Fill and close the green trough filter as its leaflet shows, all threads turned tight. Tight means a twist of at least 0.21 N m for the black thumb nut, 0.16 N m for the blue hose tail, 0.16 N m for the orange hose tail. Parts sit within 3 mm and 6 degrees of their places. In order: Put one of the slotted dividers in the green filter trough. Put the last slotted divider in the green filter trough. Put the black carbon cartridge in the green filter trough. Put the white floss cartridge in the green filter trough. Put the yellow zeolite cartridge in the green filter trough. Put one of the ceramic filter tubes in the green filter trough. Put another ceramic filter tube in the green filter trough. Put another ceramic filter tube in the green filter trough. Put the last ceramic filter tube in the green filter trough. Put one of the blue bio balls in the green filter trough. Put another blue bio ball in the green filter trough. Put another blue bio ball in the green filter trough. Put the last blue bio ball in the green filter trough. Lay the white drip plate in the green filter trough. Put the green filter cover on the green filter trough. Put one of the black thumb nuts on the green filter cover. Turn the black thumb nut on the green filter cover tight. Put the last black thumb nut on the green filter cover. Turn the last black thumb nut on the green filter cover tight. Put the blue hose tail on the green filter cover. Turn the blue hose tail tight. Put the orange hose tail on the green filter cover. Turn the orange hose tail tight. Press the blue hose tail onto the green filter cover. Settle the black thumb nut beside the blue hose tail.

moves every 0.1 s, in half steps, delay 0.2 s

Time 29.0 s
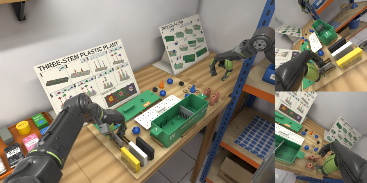C537 R586610423499600499445500584032t515523625i524571625m506570626r490540566l478539559e658598372 L479639366500600500425500433015t515468624i524438625m506438625r490460566l479461560e455583277

hold
Lt500496500i500505500m500504500
Lt500496500i500505500m500504500
Lt500496500i500505500m500504500
Lt500496500i500505500m500504500
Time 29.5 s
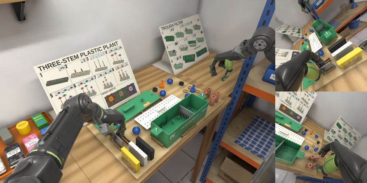C537 R586610423499600499445500584032t515523625i524571625m506570626r490540566l478539559e658598372 L479639366500600500425500433007t515464624i524443625m506442625r490460566l479461560e455583278

Lt500501500i500501500m500504500
Lt500498499i499502499m501500500
Lt500493498i499504499m500501499r500500499l500500499
Lt501488496i499505498m500502498r500500497l500500497
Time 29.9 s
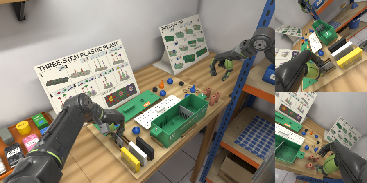C537 R586610423499600499445500584032t515523625i524571625m506570626r490540566l478539559e658598372 L479639366500600500425500433001t515463625i524446626m506446625r490460566l479461560e455583278

L499494497t501487496i499506498m499504498
L499474497r500500497l501500497
L501444498i498507497m500505498r500500497l501499498e492468502
L501410498l501499498e488452501
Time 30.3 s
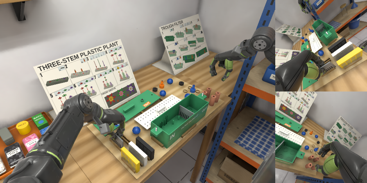C537 R586610423499600499445500584032t515523625i524571625m506570626r490540566l478539559e658598372 L479639366500600500426500433000t515461624i524447626m506446625r490460563l479461557e455582278

L509390500r500500497l500500498e490446501
L542398511e499454518
L581420523i498506498r500500497l500500498e510460540
L610454532e521472554
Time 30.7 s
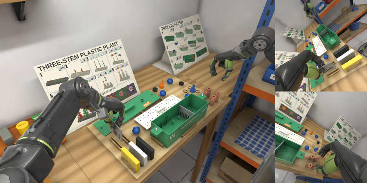C537 R586610423499600499445500584032t515523625i524571625m506570626r490540566l478539559e658598372 L480622366500600500425500433000t515461624i524447625m507446625r491460560l479460555e453574277

L621482538500498500500e529484561
L625498538500498500500r499499499l500499498e538492568
L625502538e544494569
L626504536e553494574
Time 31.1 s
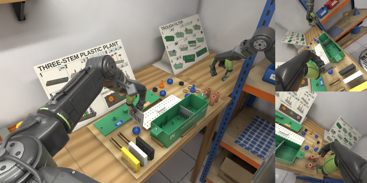C537 R586610423499600499445500584032t515523625i524571625m506570626r490540566l478539559e658598372 L501611373500600500426500433000t515461624i524447626m507446625r491460558l479460553e457567288

L618512534500498500500r500499499l500499499e560500573
L594518528e553502558
L566526517
L530518507t502489496m499505497r500498499
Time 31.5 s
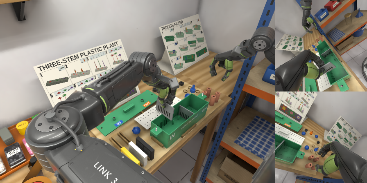C537 R586610423499600499445500584032t515523625i524571625m506570626r490540566l478539559e658598372 L527613382500600499426499432000t515461624i524447626m507446625r490459557l478459551e468566303

L509504500
L499498497
hold
L499502497
